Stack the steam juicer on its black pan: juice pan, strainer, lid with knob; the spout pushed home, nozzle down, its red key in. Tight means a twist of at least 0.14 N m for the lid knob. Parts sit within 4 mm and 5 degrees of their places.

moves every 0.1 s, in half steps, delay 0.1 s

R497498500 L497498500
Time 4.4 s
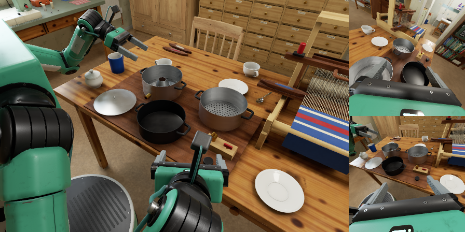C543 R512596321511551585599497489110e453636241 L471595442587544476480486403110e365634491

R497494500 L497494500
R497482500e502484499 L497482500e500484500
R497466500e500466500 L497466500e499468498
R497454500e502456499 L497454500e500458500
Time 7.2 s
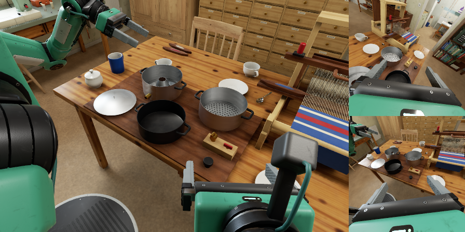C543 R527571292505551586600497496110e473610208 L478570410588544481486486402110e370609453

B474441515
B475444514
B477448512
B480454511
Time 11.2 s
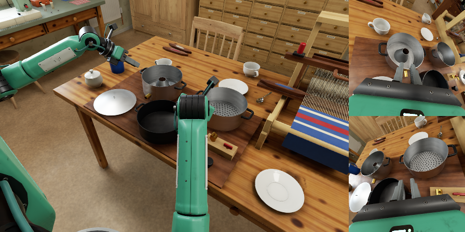C543 R520626403515564575589524462019e511636280 L460620463568567530562470427018e343610406

R475516599493510508500e541440587 L484536558495484506500
R473518601492512509500e523440593 L484538558495486506500
R474518598492510509500e501442594 L482538556496486505500
R474518598494510509500e487442592 L487538552496486505500
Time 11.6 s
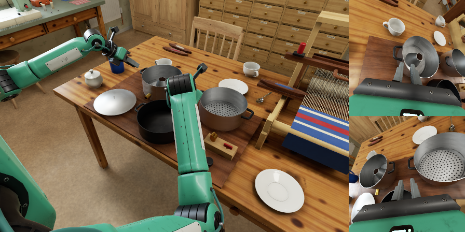C543 R515630425517569570585526453019e515623300 L456629476561571534571470436018e346610407

R476522594494510509500e492432589 L494532545496486505500
R480524586493510510500e498424584 L498528534496488505500
R490522563494510509500e501434564 L501520522497492502500
R498516537496506505500e500454543 L502514513498494501500
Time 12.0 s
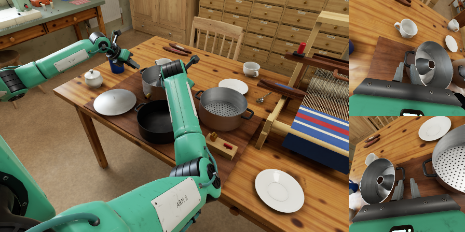C543 R510636444518574565579528446019e514609317 L456636484556574537577470443018e351611408

R502508516500504503500e499474521
hold
L500496497
hold
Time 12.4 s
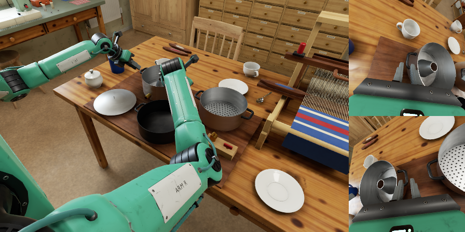C543 R511637447519574565578529444019e515606319 L456637485555574538578471444018e352611408

hold
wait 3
R501496494 L501494494
R501494494
hold
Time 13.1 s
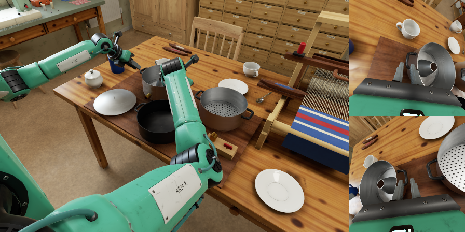C543 R511637446519574565578529444019e515606319 L456636485555574538578471444018e352611408

hold
hold
R500508507500498500500e501486512 L508504504500498500500
R502520519e501472522 L517512512
R505528526498498501500e496466528 L525522516
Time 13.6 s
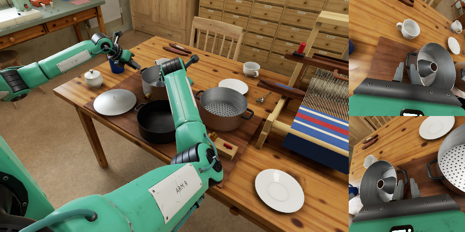C543 R511638448518574565578529445019e515603321 L457637486555574538578471445018e355612409

R505530526e489468528 L525526516
R504526522e485474526 L520524510
R504518515e486480521 L513514508
R503510508e489484516 L507508502
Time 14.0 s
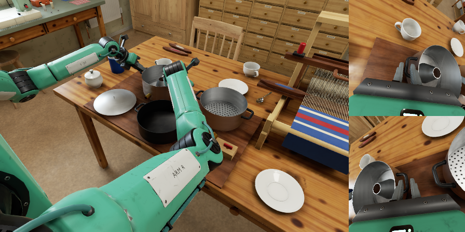C543 R512645454517575564578529445019e514598326 L462643490555574538578471445018e361613409

R501504504e491486512 L506504501
Re494490509
hold
hold
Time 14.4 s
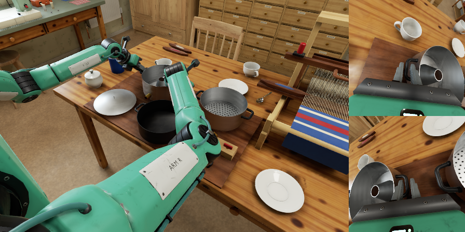C543 R512646455517575564578529445019e513596327 L463644490555574538578471445018e362613409

R500498497500500500481 L499496498500498500481
hold
hold
hold
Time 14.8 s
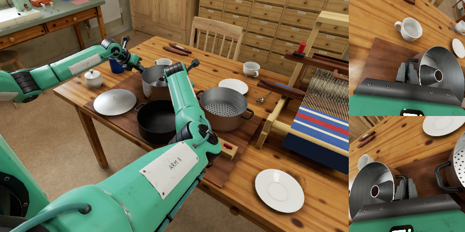C543 R512646455517575564579529445010e513596327 L463644491554575538579470446010e362613409

hold
hold
R501478494 L500478493
R502454489 L500456487
R501430472 L501430472
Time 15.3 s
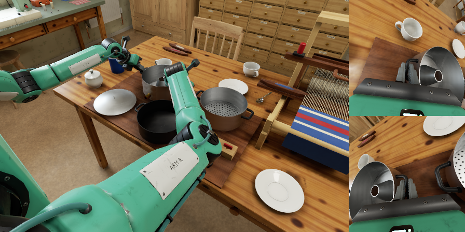C543 R512644455517575564579529446010e516595326 L463642490554575539579470446009e361612410

R504420452 L502420453
R505426431 L505428431
R506442415 L505444414
R505460404 L505460404502504499500
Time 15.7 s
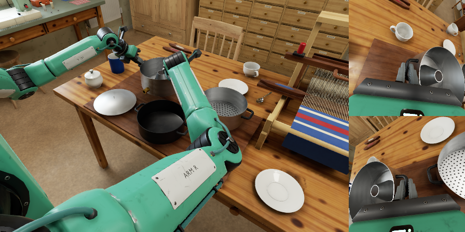C543 R513630443517575564579529446010e529596316 L464628479554575539579471446009e356611410

R505472398 L505472401
R506484395 L504484396500504500500
R507490394 L506490395
R507496394500502500500 L506496395
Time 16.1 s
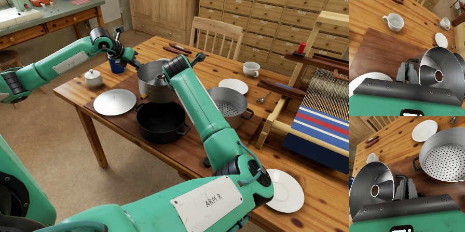C543 R513625422517574565579529446010e540600299 L464623457554575539579471446009e352614406

R507498397 L504498396
R507500400 L504500399
R507500407 L505500408
R506500428 L504500429
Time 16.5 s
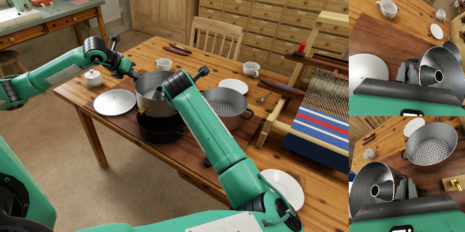C543 R514625400517574565579529446010e547604281 L465623436554574539579471446009e351619401

R504500452 L502498453
R503498475 L500498477
hold
L499498498
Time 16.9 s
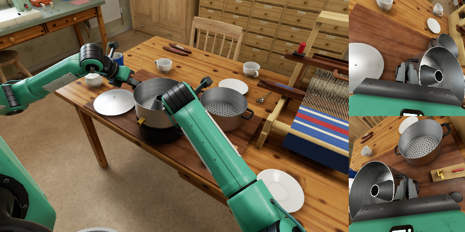C543 R515625391517574565579530446010e548604276 L466623427554575539579471445009e351621400

hold
hold
R500504497500500500500 L497504492500500500500
R500512497500498500500e503496498 L494512489500498500500
R500518497e500500497 L496518491
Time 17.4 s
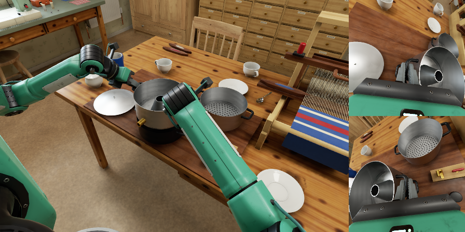C543 R515627391516575565579530447010e549604275 L465625426554575539579471447009e351621399

R500518497 L498520494
R499520498 L498522497
R499518498 L498518497
R500510497 L499510496
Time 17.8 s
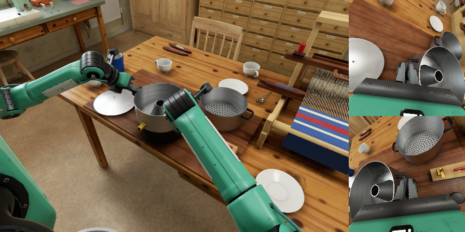C543 R515632391516575565580529447010e548606274 L465630426554575539580471447009e349623397

hold
hold
hold
R502502499500502500510 L500502497500502500510
R502502499500502500509
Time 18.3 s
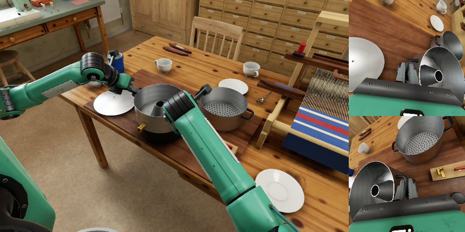C543 R515632391516574565580529447010e548606274 L465630426554575539580471447010e349623396

hold
hold
R497492492 L494488495
R494480482 L483474488
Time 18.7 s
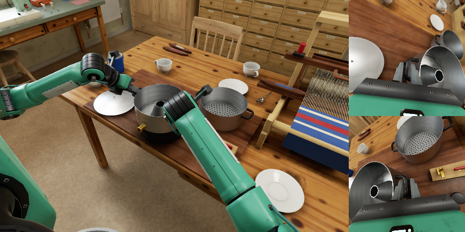C543 R515632391516575565579529446019e548606274 L465630426554575539579471446019e349623397

R494470472 L475464481
R493462468 L474460479
R499466473499500498500 L490460487498500501500
R512474483 L514464502497500502500
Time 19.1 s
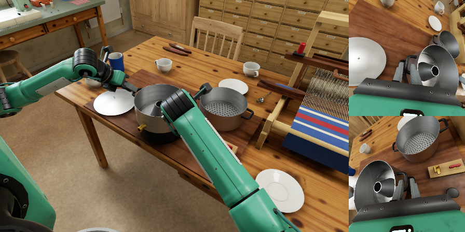C543 R514625385516574565579529446019e550604271 L460623422554575539579471446019e347620398

R529484495498500497500 L542468519495502504500
R549490505498500497500 L564470532495502504500
R570494512498500497500 L580474540495502504500
R582496518496500495500 L589480541494502505500
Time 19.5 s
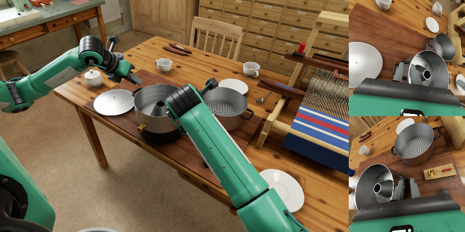C543 R522623385518575563580526446019e553600269 L471616428552577536579471447019e364618404

R587498522497500492500e514472502 L592486538494502505500
R587502525497502492500e514472505 L594498534495504504500
R587506525496502491500 L594512531496504505500
R583510527493502488500 L592526525495504506500
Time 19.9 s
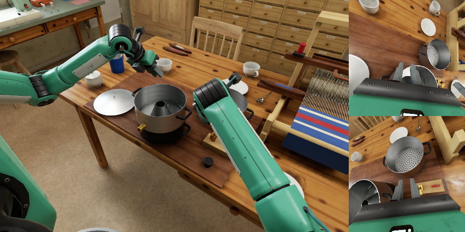C543 R541623391522576561580521444019e556594270 L492615436550581531579472446019e385614408

R581516534492502486500 L590542517492504506500
R576526538491502484500 L584554509491506504500
R571530537490502483500 L578562504491506504500
R561528534492502486500 L571560504492504503500
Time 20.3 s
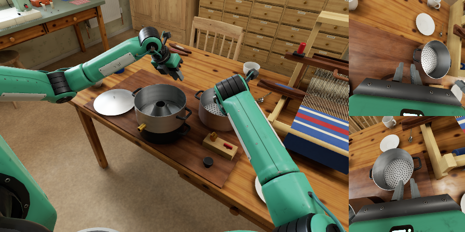C543 R559629398531578555581508442019e555592277 L512625439546585523579472445019e403610406

R546524528496500491500 L557554502493504500500
R532518519497500492500 L537540502494502499500
R514510509 L518524501496502501500
R502502503
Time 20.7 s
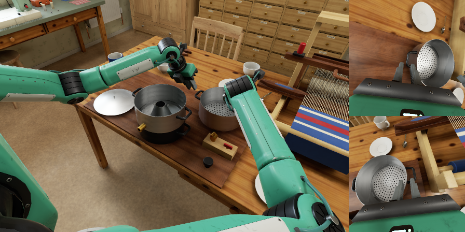C543 R569634404536578551581500442019e553592282 L523636440546587517578471444019e411609403

hold
hold
L497500500
hold
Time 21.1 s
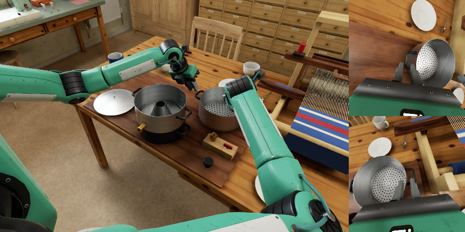C543 R569634404537578551581500442019e553592282 L523636440545587517577471444019e411609403

hold
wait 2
R496498501 L496498501
Le505504494
hold
